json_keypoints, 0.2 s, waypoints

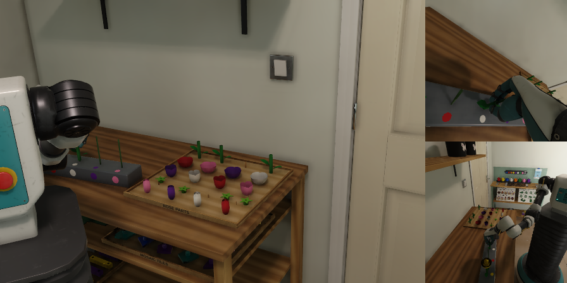R 635 -207 117, 0 0 -100, 41 -91 0, 3, tips 15 37 124, 24 54 125, 6 56 125, -10 41 61, -22 40 55. Base. Camera -948 -135 693, 87 -32 -37, -36 -93 -5
{"arm": {"points": [634.7, -207.0, 236.6, 629.8, -196.8, 116.5, 639.3, -218.2, 116.6], "thumb": [15.2, 36.8, 124.4], "index": [23.9, 54.3, 125.4], "middle": [6.1, 56.1, 125.4], "ring": [-9.8, 40.8, 60.9], "little": [-21.5, 40.4, 55.1]}, "base": [0.0, 0.0, 0.000]}

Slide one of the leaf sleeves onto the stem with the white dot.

{"arm": {"points": [634.0, -206.6, 231.7, 629.9, -197.9, 111.7, 638.0, -216.2, 111.8], "thumb": [15.2, 40.8, 123.1], "index": [23.2, 51.8, 124.5], "middle": [6.0, 54.1, 124.3], "ring": [-9.8, 41.0, 60.8], "little": [-21.2, 40.5, 55.1]}}
